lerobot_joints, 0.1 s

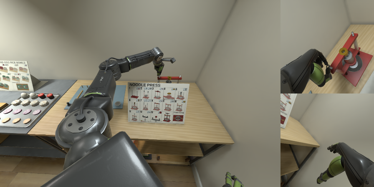R joints 26 47 -90 129 -47 -86 96, 368 -134 72, 58 0 -81, 81 -1 58, 96, tips 15 -12 123, 21 106 124, 4 106 125, -13 107 122, -28 104 102. L joints 85 59 -79 69 63 -65 40, 611 487 239, 0 0 -100, -90 -44 1, 3, tips 18 -33 107, 18 -58 108, 7 -44 68, -10 -42 61, -21 -41 55. Torso joints 450. Base. Head 51 43. Camera 75 66 645, 46 57 -68, 78 -63 0
{"right_j1.pos": 26.4, "right_j2.pos": 46.6, "right_j3.pos": -90.1, "right_j4.pos": 129.5, "right_j5.pos": -46.7, "right_j6.pos": -85.8, "right_j7.pos": 95.9, "right_grip.pos": 100, "right_thumb_x.pos": 14.9, "right_thumb_y.pos": -12.1, "right_thumb_z.pos": 123.0, "right_index_x.pos": 21.1, "right_index_y.pos": 105.7, "right_index_z.pos": 124.2, "right_middle_x.pos": 3.9, "right_middle_y.pos": 106.4, "right_middle_z.pos": 125.3, "right_ring_x.pos": -12.5, "right_ring_y.pos": 106.7, "right_ring_z.pos": 121.6, "right_little_x.pos": -28.1, "right_little_y.pos": 104.4, "right_little_z.pos": 102.2, "left_j1.pos": 84.6, "left_j2.pos": 59.3, "left_j3.pos": -79.4, "left_j4.pos": 69.2, "left_j5.pos": 62.6, "left_j6.pos": -65.1, "left_j7.pos": 40.0, "left_grip.pos": 3, "left_thumb_x.pos": 17.6, "left_thumb_y.pos": -32.9, "left_thumb_z.pos": 106.9, "left_index_x.pos": 18.4, "left_index_y.pos": -58.0, "left_index_z.pos": 107.5, "left_middle_x.pos": 6.6, "left_middle_y.pos": -44.0, "left_middle_z.pos": 68.0, "left_ring_x.pos": -9.8, "left_ring_y.pos": -41.7, "left_ring_z.pos": 60.6, "left_little_x.pos": -21.2, "left_little_y.pos": -40.6, "left_little_z.pos": 54.6, "t1.pos": 450.1, "forward.pos": 0.0, "left.pos": 0.0, "turn_left.pos": 0.0, "pan.pos": 51.3, "tilt.pos": 42.5}

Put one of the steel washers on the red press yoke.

{"right_j1.pos": 26.4, "right_j2.pos": 46.6, "right_j3.pos": -90.1, "right_j4.pos": 129.5, "right_j5.pos": -46.7, "right_j6.pos": -85.8, "right_j7.pos": 95.9, "right_grip.pos": 100, "right_thumb_x.pos": 14.9, "right_thumb_y.pos": -12.0, "right_thumb_z.pos": 123.1, "right_index_x.pos": 21.1, "right_index_y.pos": 105.6, "right_index_z.pos": 124.3, "right_middle_x.pos": 3.9, "right_middle_y.pos": 106.3, "right_middle_z.pos": 125.3, "right_ring_x.pos": -12.6, "right_ring_y.pos": 106.7, "right_ring_z.pos": 121.6, "right_little_x.pos": -28.2, "right_little_y.pos": 104.3, "right_little_z.pos": 102.2, "left_j1.pos": 84.3, "left_j2.pos": 59.2, "left_j3.pos": -79.4, "left_j4.pos": 69.0, "left_j5.pos": 62.5, "left_j6.pos": -64.7, "left_j7.pos": 40.0, "left_grip.pos": 0, "left_thumb_x.pos": 17.6, "left_thumb_y.pos": -35.1, "left_thumb_z.pos": 105.6, "left_index_x.pos": 18.6, "left_index_y.pos": -55.1, "left_index_z.pos": 105.9, "left_middle_x.pos": 6.6, "left_middle_y.pos": -44.1, "left_middle_z.pos": 68.2, "left_ring_x.pos": -9.9, "left_ring_y.pos": -41.7, "left_ring_z.pos": 60.7, "left_little_x.pos": -20.9, "left_little_y.pos": -40.6, "left_little_z.pos": 54.6, "t1.pos": 450.1, "forward.pos": -0.1, "left.pos": -0.2, "turn_left.pos": 0.0, "pan.pos": 51.1, "tilt.pos": 42.4}
